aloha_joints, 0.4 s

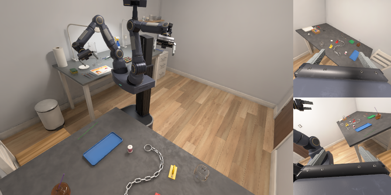R joints -5 21 -7 108 55 77 74, 388 -44 287, -15 94 -30, 95 5 -31, 110. L joints 83 -42 -21 105 51 65 116, 104 517 493, 66 64 -40, 73 -67 13, 110. Torso joints 493. Base. Camera 746 1138 774, -52 -62 -59, -79 61 6
[1.453, -0.731, -0.366, 1.836, 0.893, 1.135, 2.021, 1.00, -0.084, 0.359, -0.128, 1.891, 0.961, 1.349, 1.288, 1.00, 0.493, 0.000, 0.000, 0.000]

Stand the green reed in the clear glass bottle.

[1.453, -0.730, -0.366, 1.835, 0.893, 1.135, 2.020, 1.00, -0.086, 0.360, -0.127, 1.889, 0.961, 1.349, 1.291, 1.00, 0.493, 0.015, 0.076, 0.005]
